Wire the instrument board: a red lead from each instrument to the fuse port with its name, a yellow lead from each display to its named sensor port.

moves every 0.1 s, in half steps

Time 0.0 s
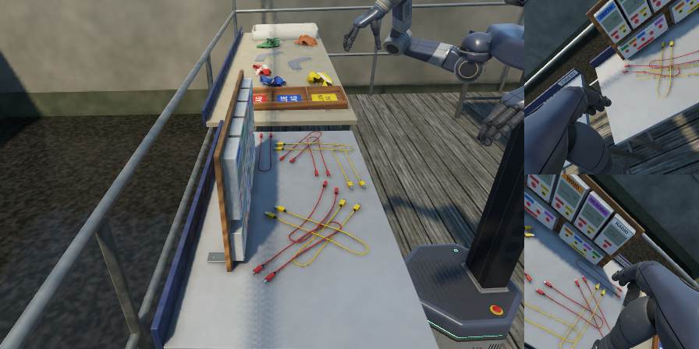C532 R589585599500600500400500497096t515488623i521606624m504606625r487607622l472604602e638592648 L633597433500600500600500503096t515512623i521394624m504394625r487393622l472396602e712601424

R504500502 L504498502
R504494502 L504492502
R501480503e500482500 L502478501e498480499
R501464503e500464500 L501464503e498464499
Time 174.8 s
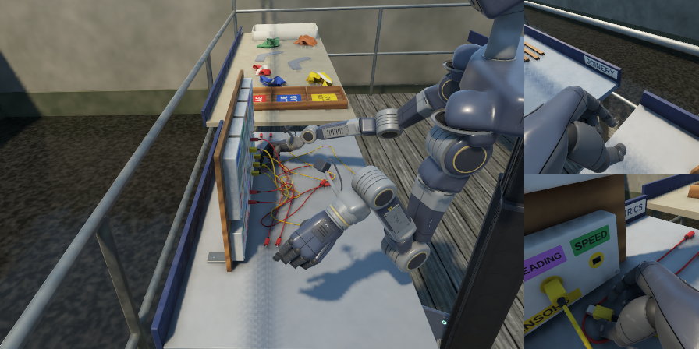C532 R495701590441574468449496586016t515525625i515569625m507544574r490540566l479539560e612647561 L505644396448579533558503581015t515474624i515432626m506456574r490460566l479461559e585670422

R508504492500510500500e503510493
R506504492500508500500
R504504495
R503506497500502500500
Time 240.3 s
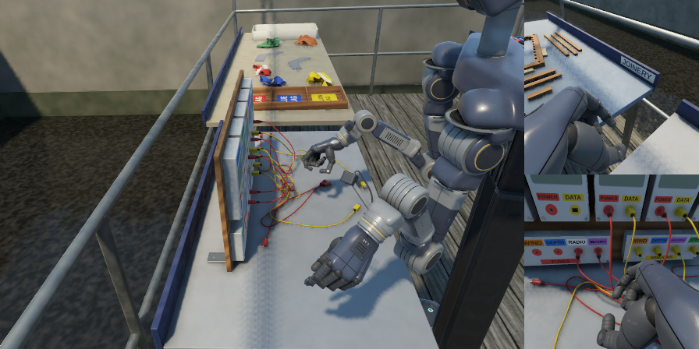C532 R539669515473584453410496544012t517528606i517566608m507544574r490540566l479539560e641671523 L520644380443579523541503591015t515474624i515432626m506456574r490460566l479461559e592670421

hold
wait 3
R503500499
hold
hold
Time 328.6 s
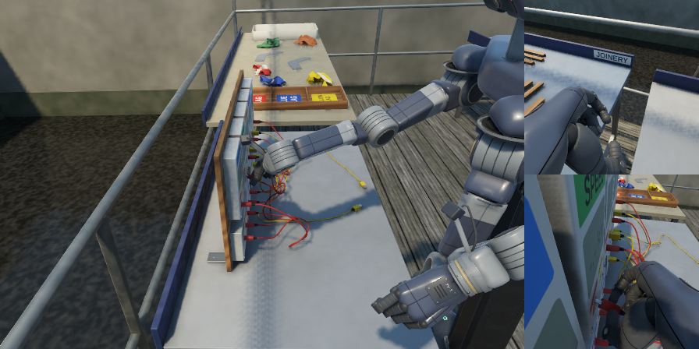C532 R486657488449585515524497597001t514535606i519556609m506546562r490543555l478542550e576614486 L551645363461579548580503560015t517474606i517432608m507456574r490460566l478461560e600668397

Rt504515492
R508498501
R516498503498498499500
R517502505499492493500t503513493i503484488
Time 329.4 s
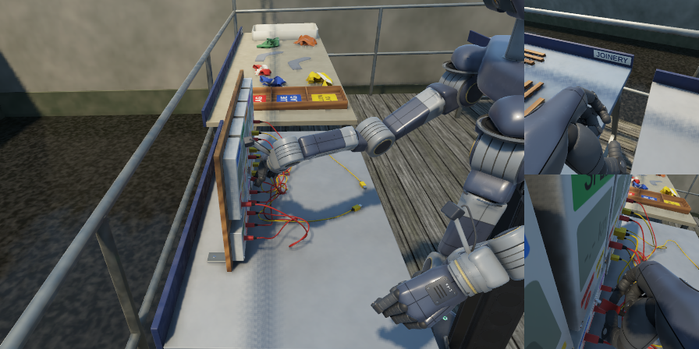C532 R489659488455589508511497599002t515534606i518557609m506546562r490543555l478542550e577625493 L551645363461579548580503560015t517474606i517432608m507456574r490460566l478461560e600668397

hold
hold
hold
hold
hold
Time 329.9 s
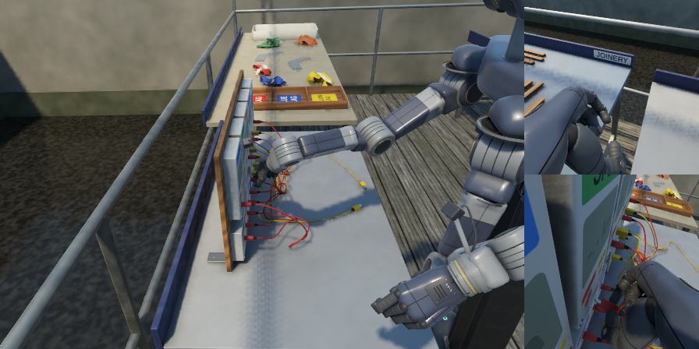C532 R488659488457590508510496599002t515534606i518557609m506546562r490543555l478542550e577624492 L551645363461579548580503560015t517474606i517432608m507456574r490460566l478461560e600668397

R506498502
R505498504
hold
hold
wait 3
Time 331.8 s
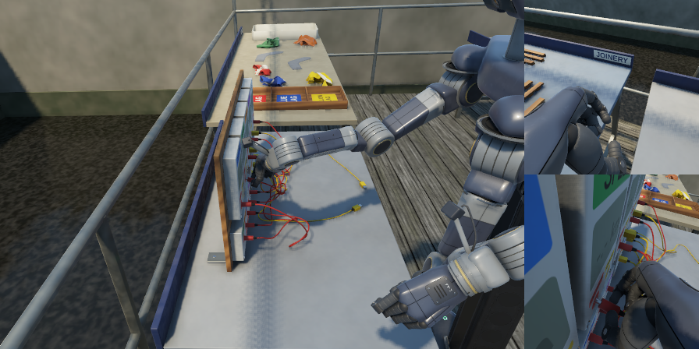C532 R486659489454589505505497600002t515534606i519557609m506546562r490543555l478542550e577625493 L551645363461579548580503560015t517474606i517432608m507456574r490460566l478461560e600668397

Rt502515492i504483487
R502494501i504482486
R502492501t502514493i504483487
R502490501t503515492i504482486
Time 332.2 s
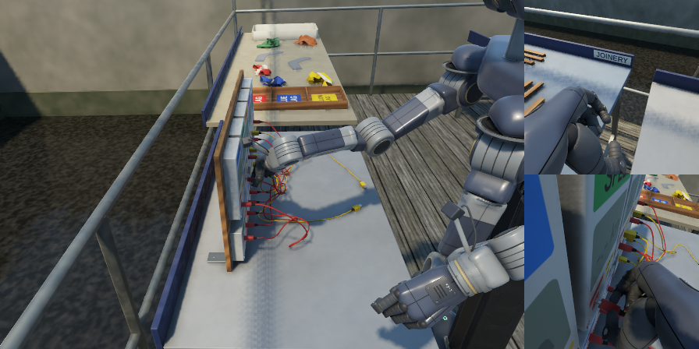C532 R486659489454589505505497600002t514534606i518557609m506546562r490543555l478542550e577625493 L551645363461579548580503560015t517474606i517432608m507456574r490460566l478461560e600668397

R502490501500500504500
R500490500499500506500
R500490500501498507500
R500490500501498509500
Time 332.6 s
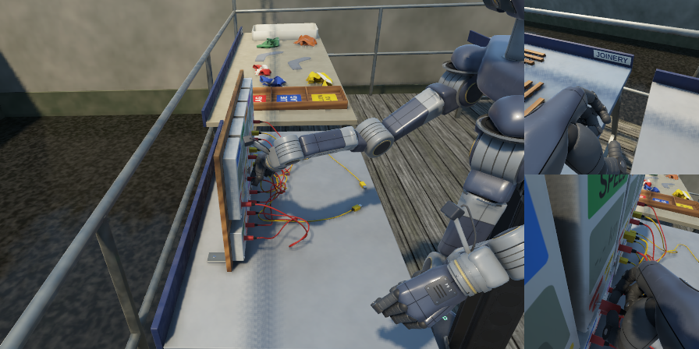C532 R486658489452587505505497600002t514534606i519557609m506546562r490543555l478542550e578627494 L551645363461579548580503560015t517474606i517432608m507456574r490460566l478461560e600668397

R502492501501500509500
R503492499499500506500
hold
R502494501
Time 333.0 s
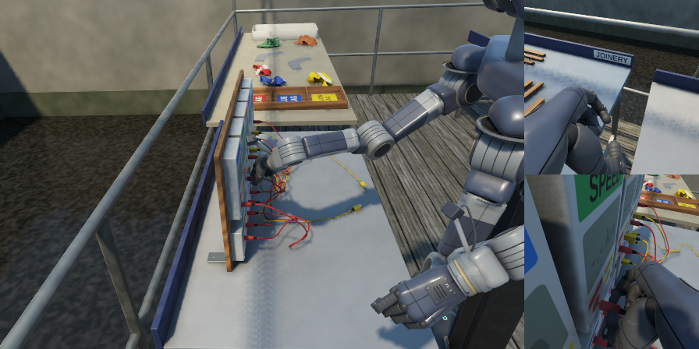C532 R485657489448586505505497600002t514534606i519557609m506546562r490543555l478542550e578629495 L551645363461579548580503560015t517474606i517432608m507456574r490460566l478461560e600668397

hold
hold
hold
hold
R498496499501502503500t503518490i504479483r500500501
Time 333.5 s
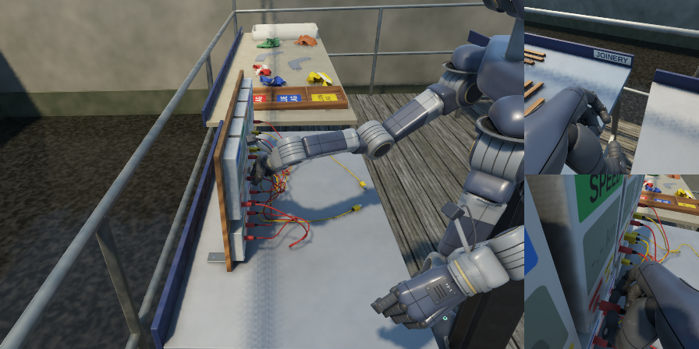C532 R485657489448585505505497600002t514534606i519557609m506546562r490543555l478542550e578629495 L551645363461579548580503560015t517474606i517432608m507456574r490460566l478461560e600668397

R494496499t505525484i506474476m500499501
R492494499t505525483
R488492497t506526483i506473475
R486492498
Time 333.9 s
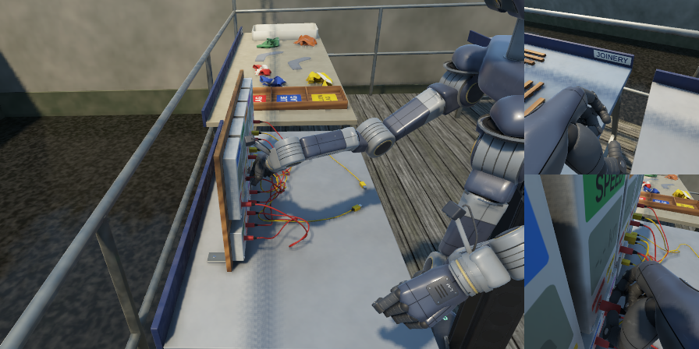C532 R484657488448585507506496600001t514535606i519557609m506545563r490543556l478542551e578626494 L551645363461579548580503560015t517474606i517432608m507456574r490460566l478461560e600668397

R486494498
R486494496
R485492496
hold
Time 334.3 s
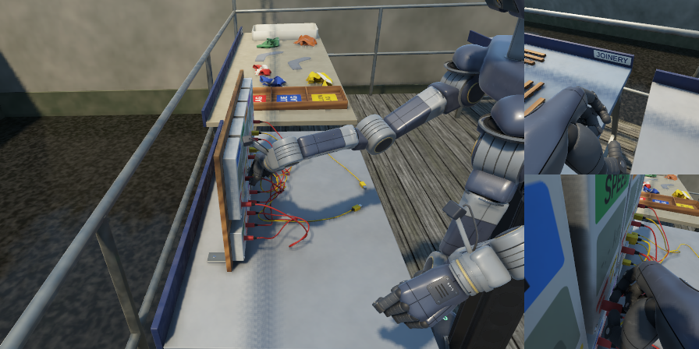C532 R483657488449586507507496600000t512536605i518558609m506545563r490543556l478542551e577623492 L551644363461579548580503560015t517474606i517432608m507456574r490460566l478461560e600668397

Rt509526481i507472477m500501499r500500499
hold
hold
R496496500t505514492i504483490
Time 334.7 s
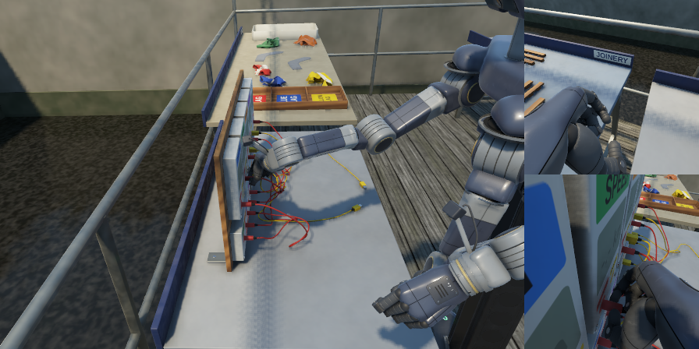C532 R483657488448585507507496600001t512537605i518559609m506546562r490543556l478542550e577623492 L551644363461579548580503560015t517474606i517432608m507456574r490460566l478461560e600668397

R503498503t500499500i500499500m500499501r500500501
R503496503t500498500i500501500
R504492502t500497501i500503500
R510480502t500496501i500504499
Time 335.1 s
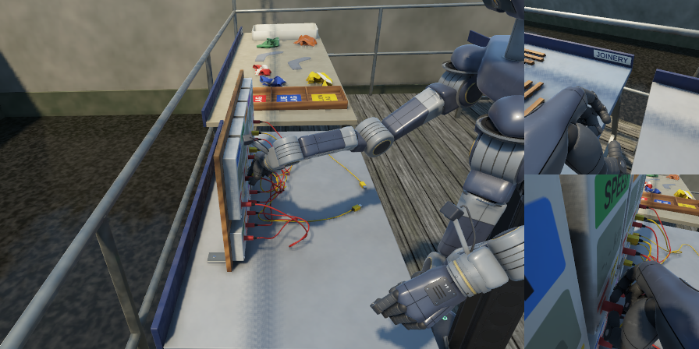C532 R483656488448585506506496600004t513534606i518561609m506545563r490543556l478542551e577626493 L551645363461579548580503560015t517474606i517432608m507456574r490460566l478461560e600668397

R521464502t500493501i499508499m500500503r500499502l500499501
R540456502t502492500i499508499m500500506l501498505
R556456500t503494500m500500506r500498506l500499504
R563464501t504497500i500502499m500500506r500500504l501498504
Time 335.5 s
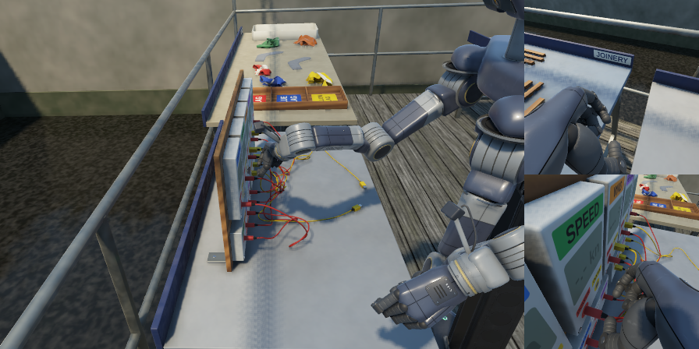C532 R492647488447585506506497600016t515525606i517569608m506544569r490541561l478540555e579631496 L551645363461579548580503560015t517474606i517432608m507456574r490460566l478461560e600668397

R559474499m500499505r500499503l501499504
R539488501r500500502l501499504
R514496502r500500502
Rm500500501r500500502
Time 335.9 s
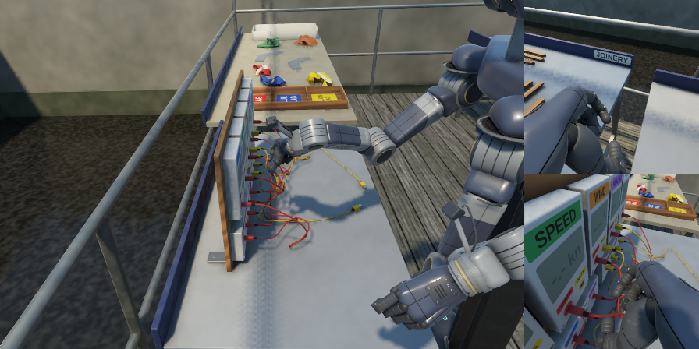C532 R499645488448585506506496600016t517525606i517569608m506543573r490541564l479539559e581636498 L551645363461579548580503560015t517474606i517432608m507456574r490460566l478461560e600668397

Rr500500502
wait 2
Rt500500501i499501502
Rt501494509i498508511
Rt501481517i498522517
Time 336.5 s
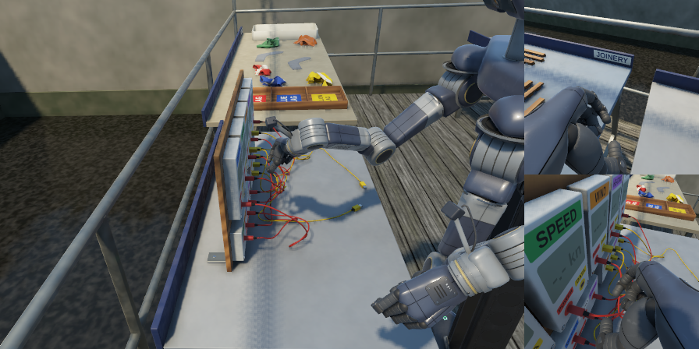C532 R498645488448585506506496600023t517521613i515575616m506543574r490541565l479539559e581636498 L551645363461579548580503560015t517474606i517432608m507456574r490460566l478461560e600668397

Rt500470515i499529513
Rt498471507i501522505
Ri501513499
Rt498492498
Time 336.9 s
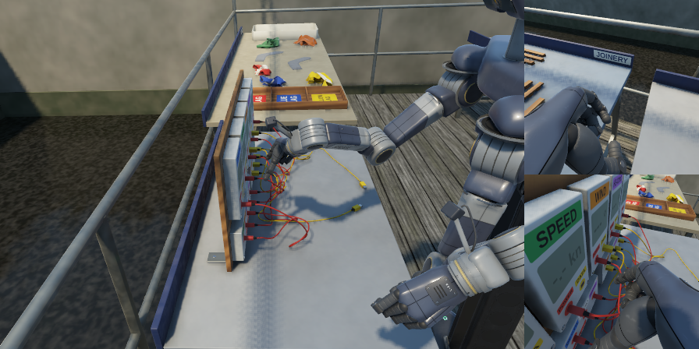C532 R498645488448585506506496600069t516490624i515604624m506543574r490541565l479539559e581635498 L551645363461579548580503560015t517474606i517432608m507456574r490460566l478461560e600668397

hold
hold
hold
R512502512500492500500t500513502i499488502
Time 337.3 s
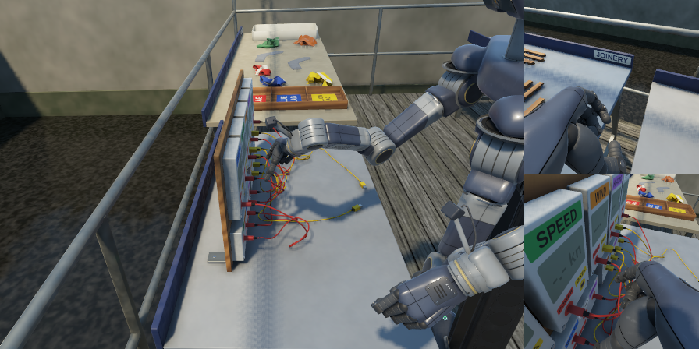C532 R499645488448585506505496600071t515488623i515605624m506543574r490541565l479539559e581635498 L551645363461579548580503560015t517474606i517432608m507456574r490460566l478461560e600668397

R521504522499484502500t500518502i499483502
R532508533499476502500i500485501
R539510541499470502500t500511500i500490500
R540510548498466504500t500511500i500490500
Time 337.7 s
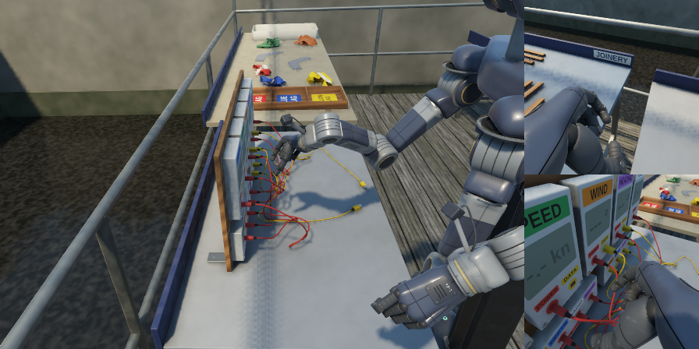C532 R505647495446584495485497599042t515507625i515586626m506543574r490541565l479539559e588646507 L551645363461579548580503560015t517474606i517432608m507456574r490460566l478461560e600668397

R539510551498464504500t500512500i500490500e555556565
R537510557500464504500t500511500i500489500e558550562
R530512563498464504500t500509500i500489500
R524512571498464504500t500508500i500494500
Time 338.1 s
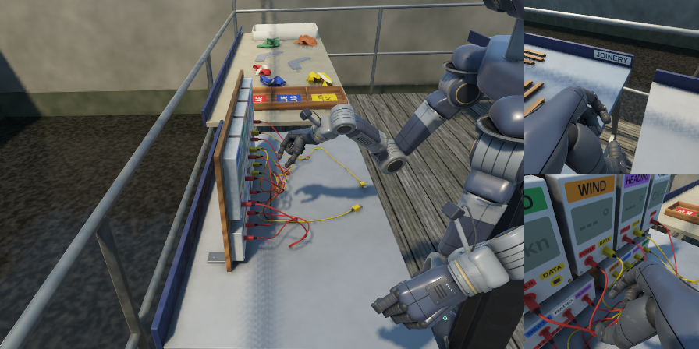C532 R512649507448583479459497591022t515520625i515572626m506543574r490541565l479539559e601658520 L551645363461579548580503560015t517474606i517432608m507456574r490460566l478461560e600668397

R519510578498464504500t501503499i501493499
R514510584498464504500t502519495i503478494m500500498r500500499l500501499
R513512591498464504500t501505499i501493499m499500500r500499500l500501500
R519516593498464504500t501516496i502487496m500500498r500500498l500501499
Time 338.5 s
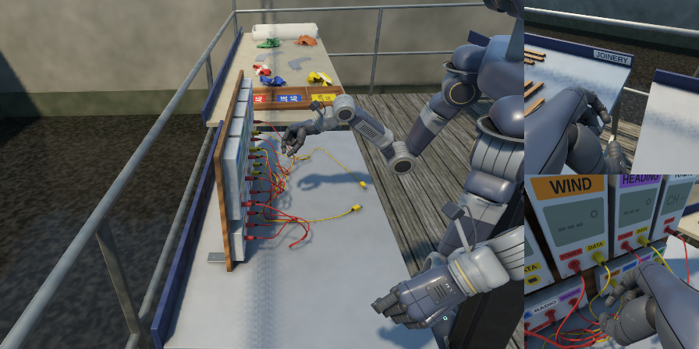C532 R515652525454581464436497577003t516532622i517558623m506543573r490540565l479539559e614664528 L551645363461579548580503560015t517474606i517432608m507456574r490460566l478461560e600668397

R527520594497464503500t499492502i498512503m500500501r500500501l500500501
R539524593497466503500
R551526589497466503500
R560528584499466502500
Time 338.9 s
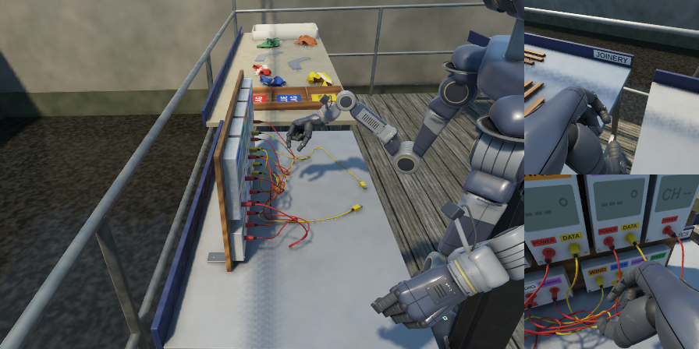C532 R524657545463579451418497558015t515526624i515568626m506544574r490540566l479539559e622666533 L551645363461579548580503560015t517474606i517432608m507456574r490460566l478461560e600668397

R565530578499468502500
R570534571497470501500
R575534565497470501500
R580536556497468501500e522496525
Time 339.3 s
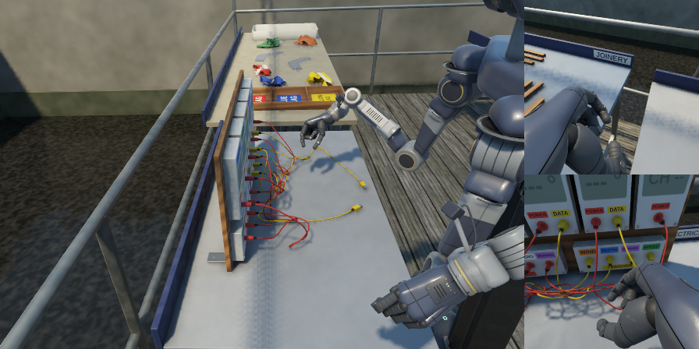C532 R540665560474578443408497538016t515525624i515568626m506544574r490540566l479539559e628667536 L551645364461579548580503560015t517474606i517432608m507456574r490460566l478461560e600668397

R585538550497466501500
R589538536497466501500
R592538524497466501500
R594538510498466499500
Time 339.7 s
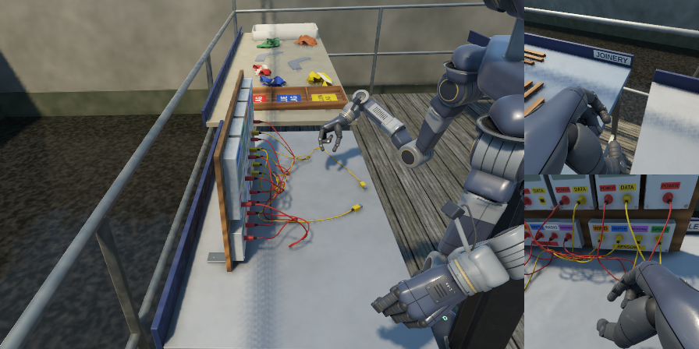C532 R560674567488576436401496514016t515525624i515568626m506544574r490540566l479539560e632666540 L551645364461579548580503560015t517474606i517432608m507456574r490460566l478461560e600668397

R596538500498466499500
R595542491496468498500
R591544485496468498500
R579548477498472499500e527508488
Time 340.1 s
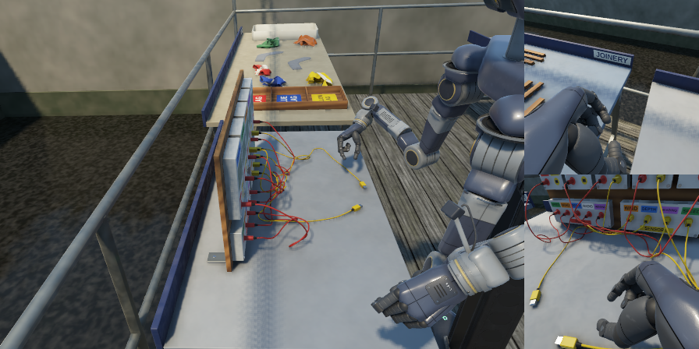C532 R581683564504575434401496490016t515525624i515568626m506544574r490540566l479539560e637667539 L551645364461579548580503560015t517474606i517432608m507456574r490460566l478461560e600668397

R564550473498478499500e539508486
R540546472e532506481
R517536477501494498500
R504522485
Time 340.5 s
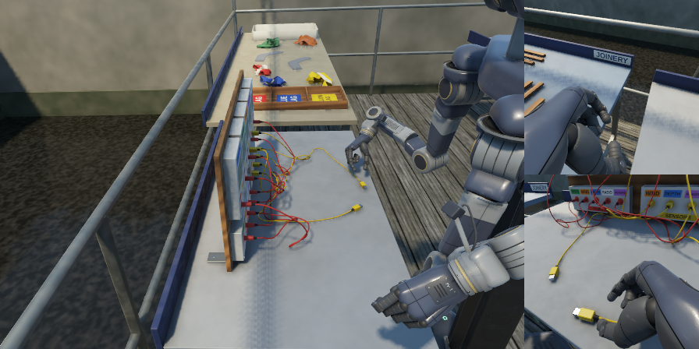C532 R588692559510574434402497482016t515525624i515568626m506544574r490540566l479539560e643669534 L551644364461579548580503560015t517474606i517432608m507456574r490460566l478461560e600668397

R502508494500500500500
hold
hold
hold
hold
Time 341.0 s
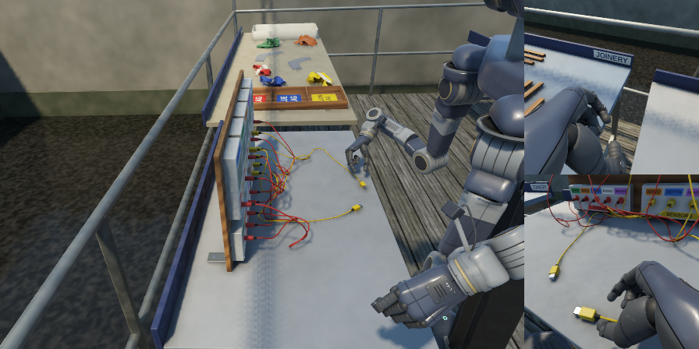C532 R588692559509574434402497482016t515525624i515568626m506544574r490540566l479539560e643669534 L551645364461579548580503560015t517474606i517432608m507456574r490460566l478461560e600668398

R498498499
R499500497
R501500498
hold
hold
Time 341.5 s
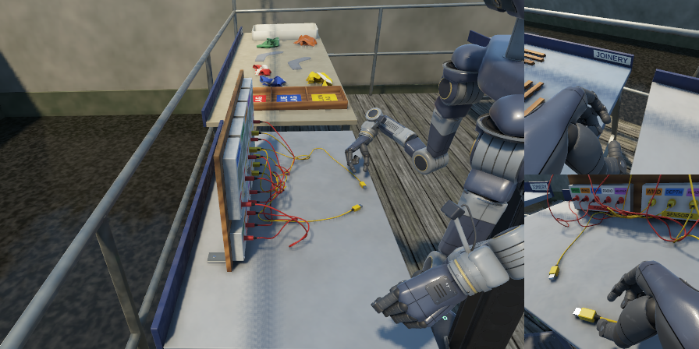C532 R588692558509574434402497482016t515525624i515568626m506544574r490540566l479539560e643669534 L551645364461579548580503560015t517474606i517432608m507456574r490460566l478461560e600668398

R504510476500498500500
R506522455500496500500
R508532456500496500500
R506536470
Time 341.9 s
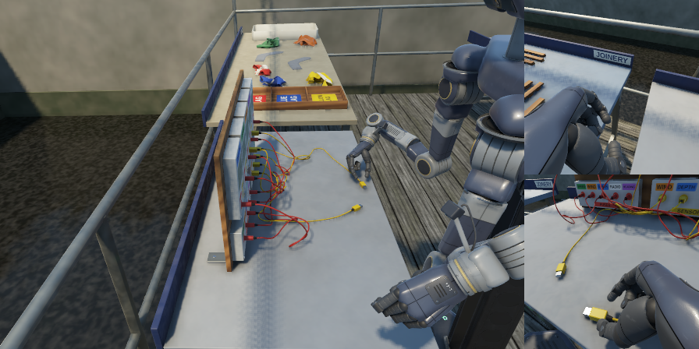C532 R589697552511574434402497480016t515525624i515568626m506544574r490540566l479539560e644670527 L551645364461579548580503560015t517474606i517432608m507456574r490460566l478461560e600668398

R505534483
R503526493
R502514496
hold
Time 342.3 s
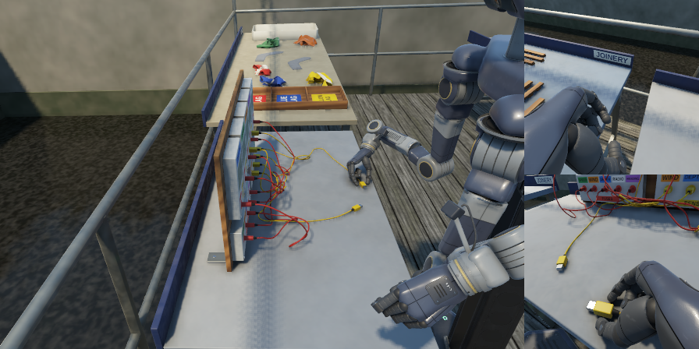C532 R589702549511574434402497480016t517525624i515568626m506544574r490540566l479539560e644671525 L551644364461579548580503560015t517474606i517432608m507456574r490460566l478461560e600668398

hold
Rt498504501i500494500
Rt498504500
Rt497505500i500493500
Rt497506500i500493500
